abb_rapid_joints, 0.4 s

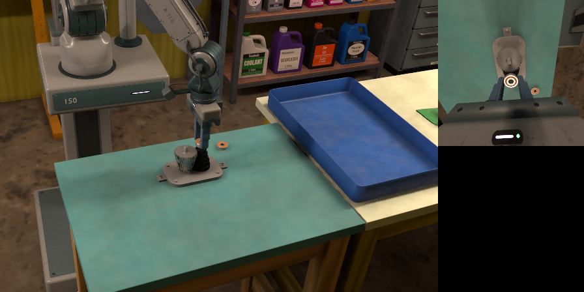R joints -3 36 32 113 -28 39 -40, 470 216 902, 0 0 -100, -100 -4 0, 29. Torso joints 535. Base. Camera 1510 -169 1676, -75 31 -58, 34 94 7
MoveAbsJ [-2.7,35.6,31.6,113.2,-28.5,39.1,-40.2], vmax, fine, tool0;
g_MoveTo 29.2;
Set_torso [535.3];
Set_base [0.0,0.0,0.0];

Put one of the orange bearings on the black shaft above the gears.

MoveAbsJ [-3.5,37.0,30.5,113.3,-29.5,37.6,-39.4], vmax, fine, tool0;
g_MoveTo 19.4;
Set_base [-0.2,0.0,0.0];
